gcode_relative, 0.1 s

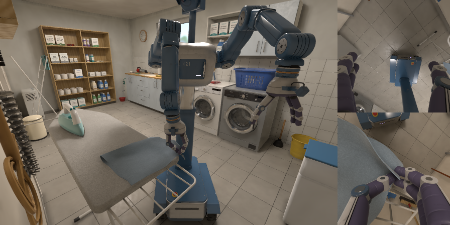R 558 -97 900, -3 15 -99, 19 97 15, 0, tips 0 -4 143, 12 10 146, -12 7 145. L 659 225 1089, 0 0 -100, 0 -100 0, 126, tips 0 75 145, 12 -74 147, -12 -74 147. Camera 1152 -136 1296, -94 -1 -34, -1 100 0

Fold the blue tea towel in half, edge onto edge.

T1 G91 G1 X0.0 Y0.0 Z0.0 A0.0 B0.0 C0.0 S15.8
T1 M100 (index) 0.0 5.8 3.9
T1 M100 (middle) 0.0 7.4 4.2
